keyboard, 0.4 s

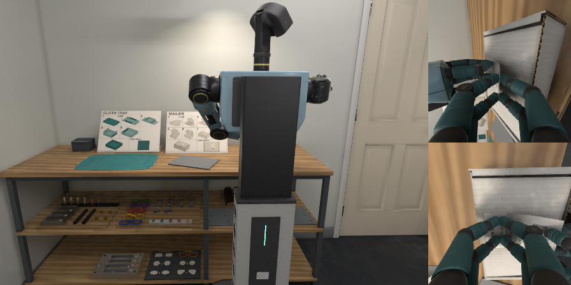R 324 420 1521, 0 100 0, 7 0 -100, 0, tips 19 -6 130, 19 6 130, -19 7 130, -19 -5 130. L 321 402 1442, -5 59 81, 4 81 -59, 0, tips 18 5 130, 19 -7 131, -19 -7 130, -19 4 131. Base. Camera 514, 0 25 97, 100 -1 0

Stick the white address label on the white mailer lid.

R> thumb 0 -1 2 index 0 2 2 middle 0 2 2 ring 0 -2 3 L> thumb 0 5 3 index 0 -8 4 middle 0 -10 6 ring 0 9 5
